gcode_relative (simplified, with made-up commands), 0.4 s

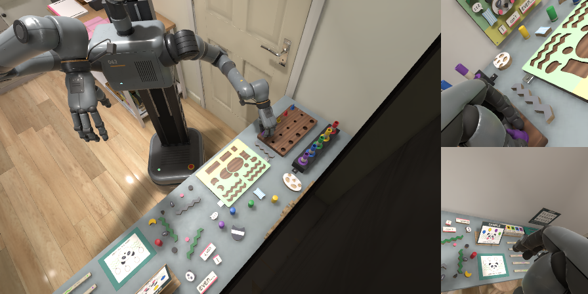R 498 2 462, 0 0 -100, 100 0 0, 96, tips 17 -13 122, 29 106 123, 6 107 125, -18 107 121. L 300 551 43, 1 0 -100, -92 -39 -1, 13, tips 17 -32 124, 25 -61 125, 6 -61 125, -13 -40 67. Base. Camera 935 311 967, -53 2 -85, 8 100 -3

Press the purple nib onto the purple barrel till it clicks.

T2 G91 G1 X0.1 Y0.1 Z0.9 A0.0 B0.0 C0.0 S0.0
T2 M100 (thumb) 0.8 -3.4 -1.3
T2 M100 (index) 0.6 1.4 -0.6
T2 M100 (middle) 0.0 1.0 -1.5
T2 M100 (ring) 0.0 0.0 -2.5
